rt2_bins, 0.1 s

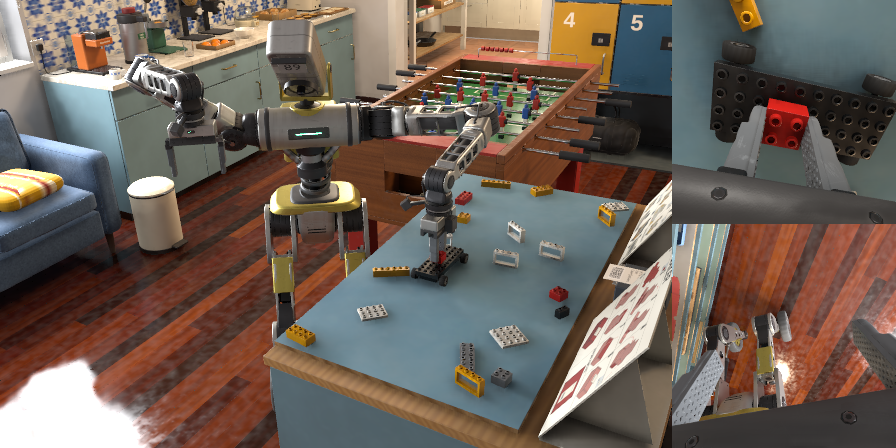R 377 -272 1141, 0 0 -100, 0 -100 0, 110. L 436 318 890, 0 0 -100, -82 58 0, 30. Base. Camera 1922 48 1743, -89 1 -45, 4 100 -5

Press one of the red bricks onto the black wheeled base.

0 128 128 128 128 128 128 0 128 128 126 128 128 128 252 128 128 128
